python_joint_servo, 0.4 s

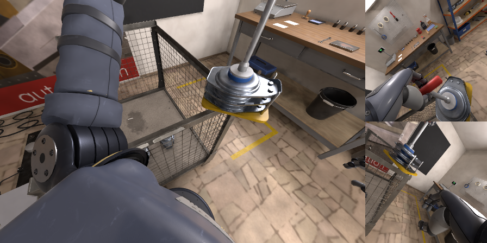R joints -2 56 19 126 91 -59 -22, 460 -272 1004, 33 33 -88, 62 62 47, 30, tips 15 24 125, 24 69 125, 6 69 125, -10 40 66, -21 39 60. L joints 126 33 -74 84 98 -96 33, 507 120 1323, 0 1 -100, -92 40 0, 9, tips 17 -39 122, 22 -64 125, 4 -62 125, -10 -43 56, -22 -42 51. Torso joints 655. Base. Head 38 54. Camera 112 46 1357, 46 36 -81, 62 -79 0
right.servo_j([-0.042, 0.983, 0.328, 2.194, 1.594, -1.033, -0.381])
right.gripper.move(0.030)
right.move_thumb(0.015, 0.024, 0.125)
right.move_index(0.024, 0.069, 0.125)
right.move_middle(0.006, 0.069, 0.125)
right.move_ring(-0.010, 0.040, 0.066)
right.move_little(-0.021, 0.039, 0.060)
left.servo_j([2.207, 0.583, -1.291, 1.466, 1.714, -1.682, 0.581])
left.gripper.move(0.009)
left.move_thumb(0.017, -0.039, 0.122)
left.move_index(0.022, -0.064, 0.125)
left.move_middle(0.004, -0.062, 0.125)
left.move_ring(-0.010, -0.043, 0.056)
left.move_little(-0.022, -0.042, 0.051)
torso.move(0.655)
base.move(0.000, 0.000, 0.000)
head.move(0.664, 0.942)

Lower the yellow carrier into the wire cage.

right.servo_j([-0.058, 0.978, 0.346, 2.202, 1.597, -1.036, -0.385])
right.move_ring(-0.010, 0.040, 0.067)
left.servo_j([2.226, 0.575, -1.283, 1.451, 1.718, -1.695, 0.579])
left.gripper.move(0.000)
left.move_thumb(0.020, -0.070, 0.104)
left.move_index(0.021, -0.045, 0.118)
left.move_middle(0.005, -0.046, 0.116)
left.move_little(-0.021, -0.041, 0.052)
torso.move(0.656)
